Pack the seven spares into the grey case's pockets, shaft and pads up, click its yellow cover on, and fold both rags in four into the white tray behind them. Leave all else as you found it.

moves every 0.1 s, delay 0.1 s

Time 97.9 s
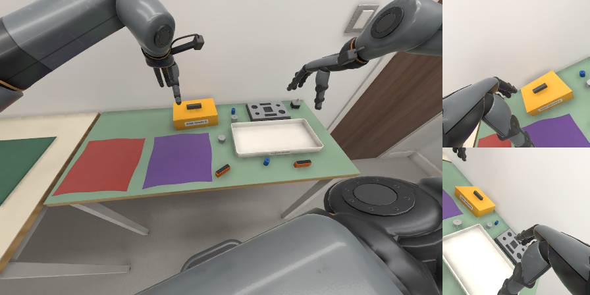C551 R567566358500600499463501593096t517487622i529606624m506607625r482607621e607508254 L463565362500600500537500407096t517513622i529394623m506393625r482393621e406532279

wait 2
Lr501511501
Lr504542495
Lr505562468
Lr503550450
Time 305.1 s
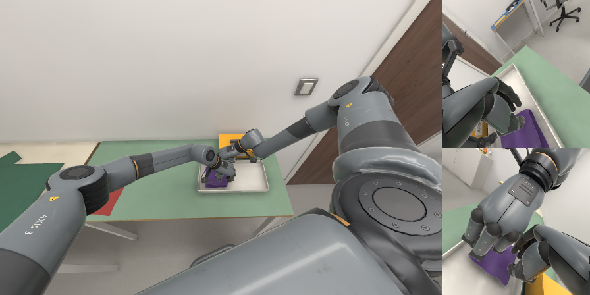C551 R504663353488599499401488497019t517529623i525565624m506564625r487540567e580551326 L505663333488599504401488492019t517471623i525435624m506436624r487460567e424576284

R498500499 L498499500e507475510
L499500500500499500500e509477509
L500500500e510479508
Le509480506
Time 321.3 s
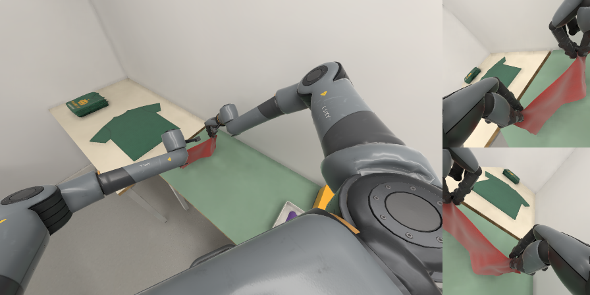C551 R488649392501600499429502570000t516539624i524553626m506550624r486543556e561546333 L451648365501600500546499411000t516463625i524448625m506449625r486457557e406580272

hold
L499501500
hold
hold
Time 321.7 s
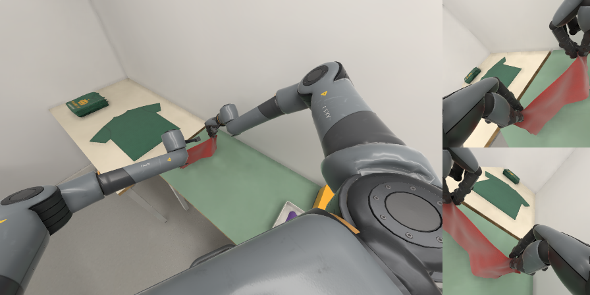C551 R488649392501600499429502570000t516539624i524553626m506550625r486543556e561546332 L450648365501600500546499411000t516463625i524448625m506449625r486457557e405580272

hold
hold
hold
hold
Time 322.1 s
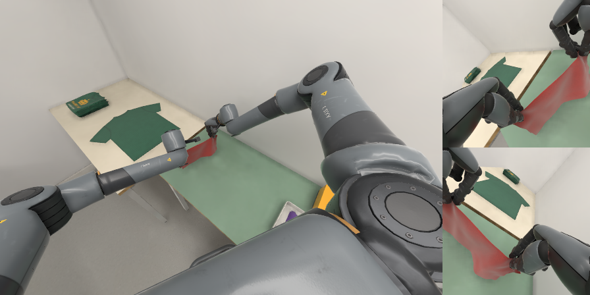C551 R488649392501600499429502570000t516539624i524553626m506550625r486543556e561546333 L450648365501600500546499411000t516463625i524448625m506449625r486457557e406580272

hold
hold
hold
hold
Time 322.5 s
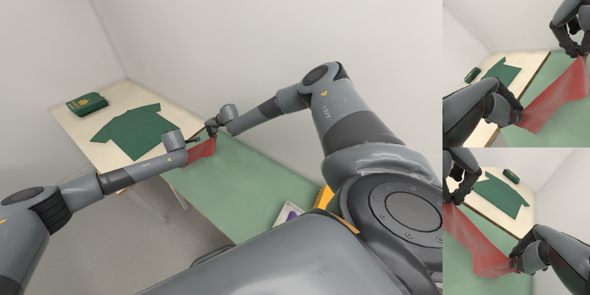C551 R488649392501600499429502570000t516539624i524553626m506550625r486543556e561546333 L450648365501600500546499411000t516463625i524448625m506449625r486457557e406580272

hold
hold
hold
hold
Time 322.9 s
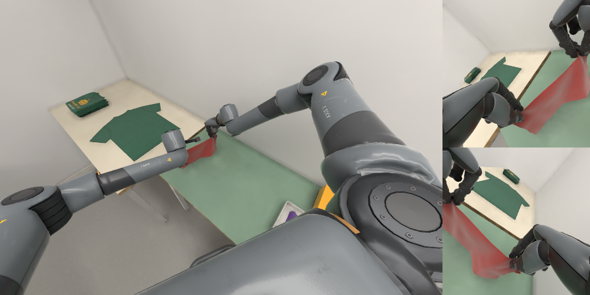C551 R488649392501600499429502570000t516539624i524553626m506550625r486543556e561546333 L450648365501600500546499411000t516463625i524448625m506449625r486457557e406580272

hold
hold
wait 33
R504509496 L503509495
R508518490 L507519489501500500500
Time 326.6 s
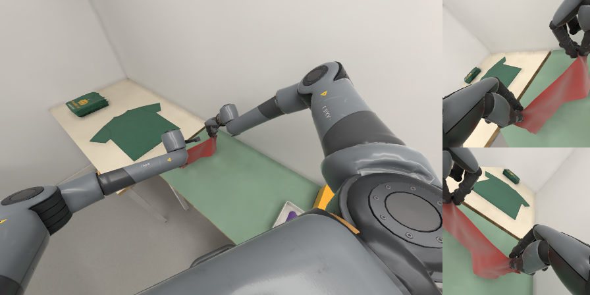C551 R488650392501600499429502570000t516539624i524553626m506550625r486543556e561546333 L450648365501600500546500411000t516463625i524448625m506449625r486457557e406580272

R515523481 L514525480
R521524473 L520524472e501514492
R525522468501500501500 L524522467501500501500e502514492
R525520467503500503500 L524520467503500502500e504516491
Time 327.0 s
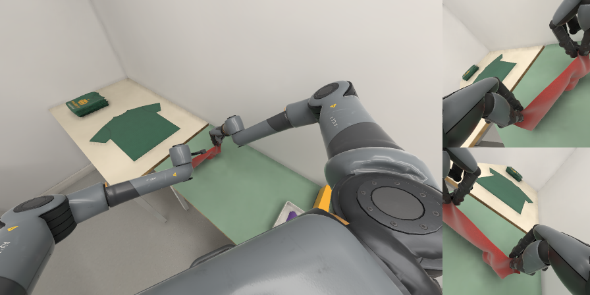C551 R495659383501600499429502570000t516539624i524553626m506550625r486543556e571555330 L457658355501600501546500411000t516463625i524448625m506449625r486457557e406585269

R522520470506500505500 L522521470506500504500e507518491
R518522475509500506500 L518523475508500506500e510518492
R516522480510500507500 L515523479509500506500e513518493
R515521482510499508500 L513522481509500506500e514517494
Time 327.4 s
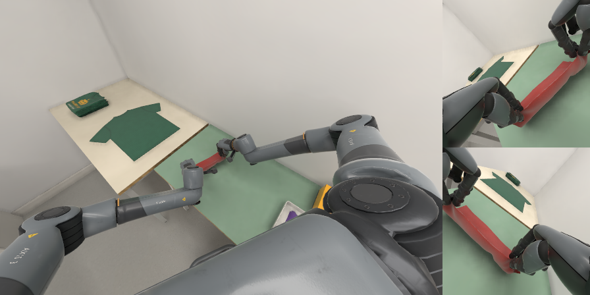C551 R503668371494599509429489570000t515539624i524553626m506550625r486543556e587570319 L466667343494599511546512412000t516463625i524448625m506449625r486457557e409593265

R514521481509499508500 L513522481509500507500e516517495
R514520481509500507500 L514519481509500507500e517516495
R515515480509500507500 L514515480508500506500e517515494
R516511481508501506500 L513511480507500505500e515513494
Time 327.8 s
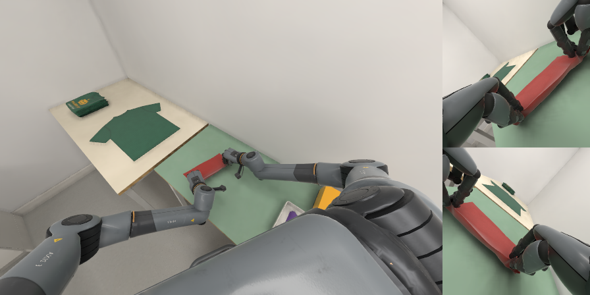C551 R507676364483596522431472566000t515539624i524553626m506550625r486543556e597591298 L472676336485596524544528415000t516463625i524448625m506449625r486457557e416600263

R516508483507501504500 L512507482506500504500e513510496
R513505487505501503500 L510503487505500504500
R509503493 L505502493
R504501499501500501500
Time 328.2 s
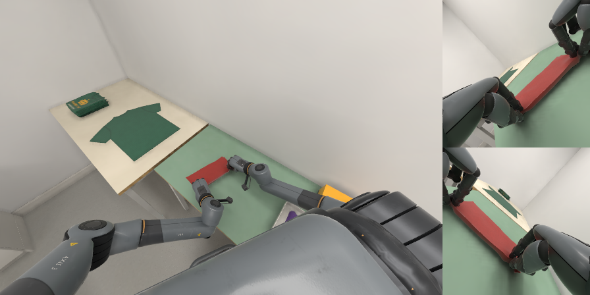C551 R513678358477593530433462564000t515539624i524553626m506550625r486543556e596606273 L477679329479592532542538418000t516463625i524449625m506449625r486457557e422605261

R500500501501500500500 L499501500
hold
hold
R501499500 L499499499
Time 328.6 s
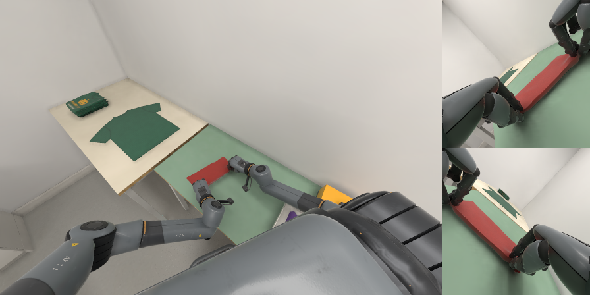C551 R513678358477592531433462564000t515539624i524553626m506550625r486543556e595608269 L477679329479592532542538418000t516463625i524449625m506449625r486457557e422605261

R502499499t505526488i499487494m500490494r500499502 L500499498t504471488i499514494m500510494r500501501
R502499498t503509496i500499498m500502498r500499505 L500499498t502489495i500501499m500498498r500502505
R502498498t502494499i501510500m500512500r500498508 L500498498t501504498i501495498m500489499r500501507
R501496499t501490499i501512500m500513500r500499507 L501497498t501508499i501488500m500488500r500500507
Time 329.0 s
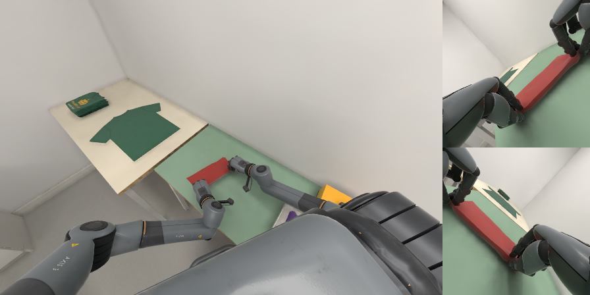C551 R514678357477592531433462564000t516539623i524555625m506553624r487542560e596608268 L477679328479592532542538418000t516463624i524447625m506446624r487459560e422605260

R499495499t500487500i501511499m500512501r500499505 L501495499499500499500t501510500i501485500m500489501r500501505
R496490500497499498500t500493500i500504499m500505500r500499503 L500491500496500497500t500506500i501491500m500495500r500501503
R495484501493499496500t500498501 L499487501493500495500t500502500i500498499m500499500
R498479504490500493500m500499500 L499482503490500493500i500502500
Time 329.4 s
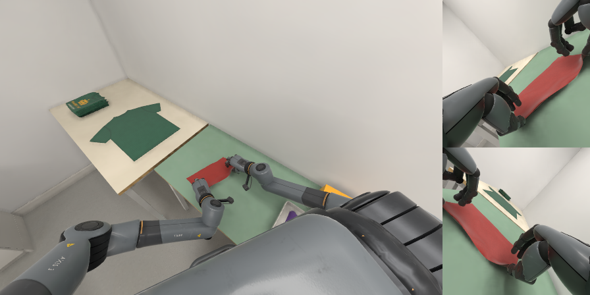C551 R513674357479593528432465564021t517528623i525565624m506565624r487540566e600603275 L477675328481594528543534416021t517471623i525434624m506435624r487459566e420604261

R500477505488500491500e506430568 L497477505488500491500e481487503
R502480503488496490500t500501500e498442549 L496478506488504492500e479483505
R500486498491490490500t500499499i500501500m500501500e493456535 L495484508490510495500t500501500i500498500m500498500
R499491495495485493500t500497499i500503500m500503500 L495490510493515497500t500503500i500497500m500497500
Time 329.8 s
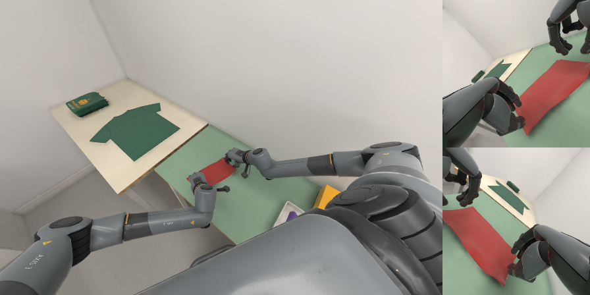C551 R514666357491599512426485565020t517529624i525565624m506565624r487540567e604576301 L477667329493599512542514410020t517471623i525436625m506435624r487459566e413599261

R500496495497483496500t500497500 L496496511495518499500
R499501494498482497500 L496500511497518500500
R499502495499481497500 L496501511497518500500
R499501495499481497500 L495500511497519500500
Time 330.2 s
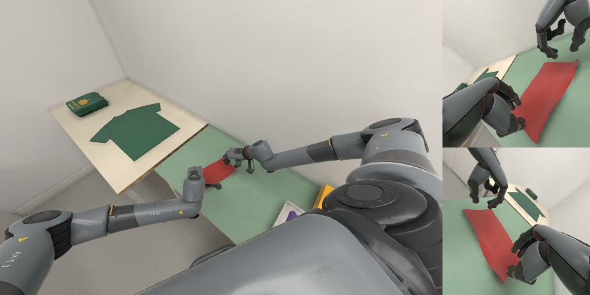C551 R513665355495600507411493544026t517526623i525568624m506567624r487540567e600565309 L475665334497600507517507402025t517474623i525433625m506432624r487459566e405592263

R498501494498481498500 L495500511498519500500e489480506
R498501494498481498500 L495501511498519499500
R499502494499481498500 L496500511498519499500
R500502495499481498500 L495501511498518499500
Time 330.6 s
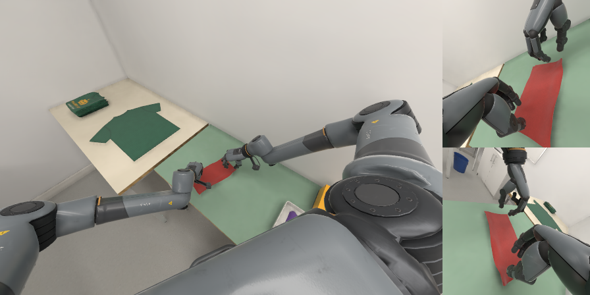C551 R513665353496600504402496520026t517526624i525568624m506568624r487540567e595558316 L473666338498600505491504401025t517474623i525433625m506432624r487459566e401584265

R499501494498481498500 L496500511498518499500
R499501494498482498500 L495500511497519499500
R498502494498481498500 L496501511497519499500
R494503494499481498500 L500502513498519499500e509477519
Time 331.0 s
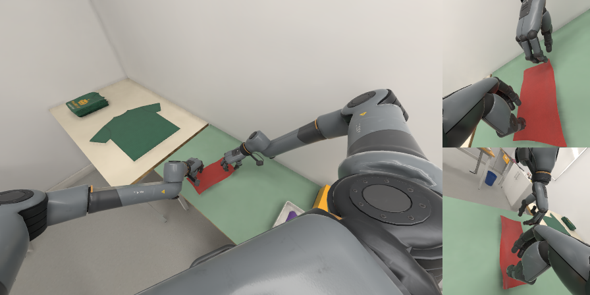C551 R513666350498600501401499488026t517526624i525568624m506568624r487540567e589555321 L471666343500600501460501408025t517474623i525433625m506432624r487459566e400577269

R488505494499481499500 L505504515499519499500e517477524
R481507493499481499500 L510506518499518499500
R473510491500481499500 L515509520499518499500
R469511491501483500500 L519510521500517500500
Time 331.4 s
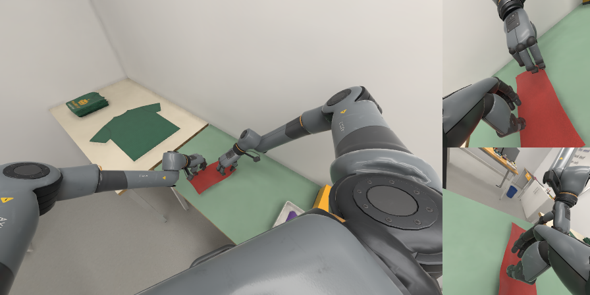C551 R507669347500600500408500460026t517526624i525568624m506568624r487540567e579557326 L474669350501600499436500423025t517474623i525433625m506432624r487459566e407567279

R469510492501485500500 L520510520500515500500
R474508494500488500500 L517508516500512500500
R481506495500492500500 L512504511501509500500
R489503496501495501500 L508502506501505500500
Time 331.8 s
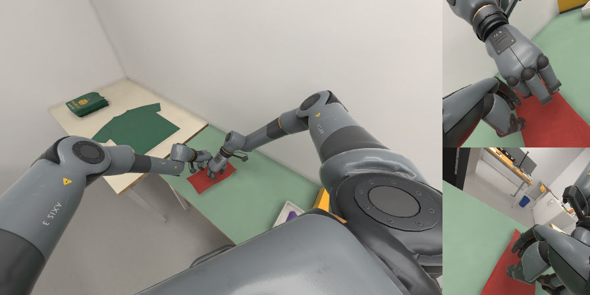C551 R496673344500600501418500443026t517526624i525568624m506568624r487540567e566562330 L481673357501600498422500437025t517474623i525433625m506432624r487459566e428562289

R495501498
R499500499500500500500 L500500500500500500500
hold
hold
